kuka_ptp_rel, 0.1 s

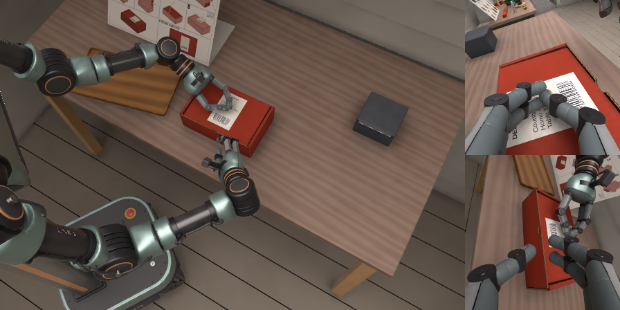R joints 14 8 75 65 -83 -51, 523 -100 918, 13 84 -53, 65 33 68, 15, tips 0 -17 145, 12 16 147, -12 15 147. L joints 21 -2 56 62 -60 -16, 604 34 876, 38 -78 -49, -92 -29 -26, 0, tips 0 4 144, 12 -4 146, -12 -6 145. Torso joints 832. Base. Camera 361 -607 2030, 15 39 -91, 88 -46 -6

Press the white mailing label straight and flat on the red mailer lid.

R: PTP_REL {A1 0.14, A2 0.04, A3 -0.12, A4 -0.03, A5 -0.16, A6 0.09}
L: PTP_REL {A1 -0.29, A2 -0.05, A3 1.01, A4 -0.43, A5 -0.33, A6 0.75}
